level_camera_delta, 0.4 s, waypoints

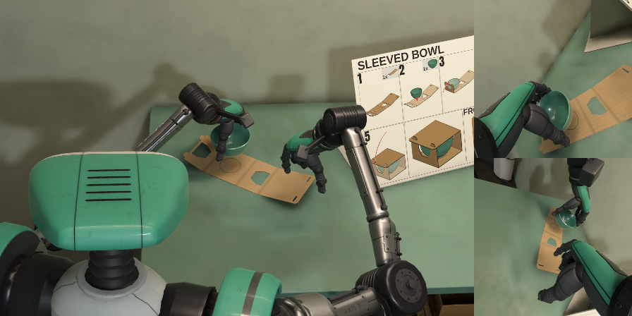R 148 1074 1090, 12 99 -6, -69 12 72, 57, tips 15 -2 124, 15 96 125, 6 44 74, -10 41 66, -21 39 59. L -8 1096 1233, 2 100 6, -46 6 -89, 90, tips 16 8 124, 21 -99 125, 4 -96 126, -12 -92 121, -28 -93 108. Base. Camera 1176, 0 68 73, 100 -1 0

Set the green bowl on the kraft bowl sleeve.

R499506500500499500501t500500500i500500500m500500500r500500499l500500500 L499503500500500500486t501488503i499512502m500503500r500500500l500500500 B500500500
